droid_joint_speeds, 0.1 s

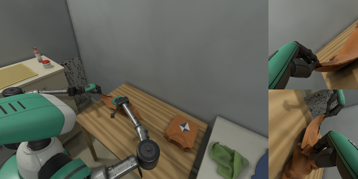R joints 111 33 -92 98 85 -45 -31, 602 33 98, 50 0 -87, 1 100 1, 0, tips 15 50 120, 17 61 126, 3 56 125, -13 51 122, -28 53 109. L joints 134 85 -128 120 22 -19 70, 611 285 97, 55 -17 -82, -79 21 -58, 0, tips 14 -51 120, 24 -56 126, 4 -54 125, -12 -49 122, -28 -51 109. Torso joints 128. Base. Camera 114 -447 812, 63 46 -63, 60 -80 3

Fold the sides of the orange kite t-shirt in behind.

[0.11, 0.00, -0.12, 0.01, 0.08, 0.07, 0.01, 1.00, 0.000, 0.000, 0.000, 0.000, 0.000, 0.000, 0.000, 0.000, 0.000, 0.000, 0.000, 0.000, 0.000, 0.000, 0.000, -0.01, 0.00, 0.00, 0.00, -0.02, 0.01, 0.02, 1.00, 0.000, 0.000, 0.000, 0.000, 0.000, 0.000, 0.000, 0.000, 0.000, 0.000, 0.000, 0.000, 0.000, 0.000, 0.000, 0.002, 0.000, 0.000, 0.00]
